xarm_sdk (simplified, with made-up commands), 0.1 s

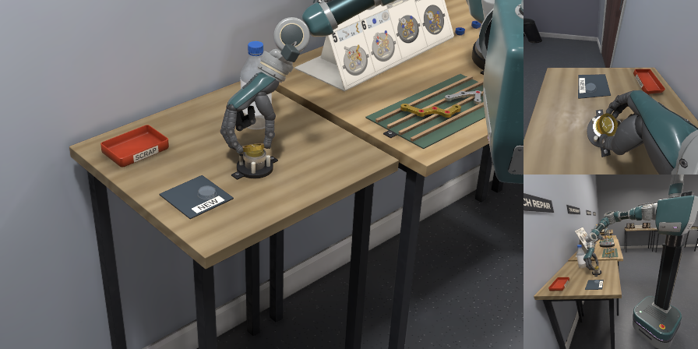R 499 -297 51, -19 36 -91, 96 28 -8, 39, tips 15 20 124, 23 74 125, 6 74 125, -10 40 59, -21 40 54. Base. Camera 275 1134 946, 12 -82 -56, -99 -14 -1
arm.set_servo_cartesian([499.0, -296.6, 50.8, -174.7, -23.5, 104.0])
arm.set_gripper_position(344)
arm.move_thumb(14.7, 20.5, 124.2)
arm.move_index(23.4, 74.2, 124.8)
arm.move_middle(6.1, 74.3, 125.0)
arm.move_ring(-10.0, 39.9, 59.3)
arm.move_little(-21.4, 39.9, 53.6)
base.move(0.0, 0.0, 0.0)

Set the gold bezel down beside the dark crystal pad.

arm.set_gripper_position(211)
arm.move_thumb(15.4, 33.7, 121.9)
arm.move_index(22.5, 67.5, 123.8)
arm.move_middle(6.1, 68.5, 122.8)
arm.move_ring(-10.0, 41.0, 56.7)
arm.move_little(-21.3, 40.9, 52.0)
base.move(0.0, -0.1, 0.0)
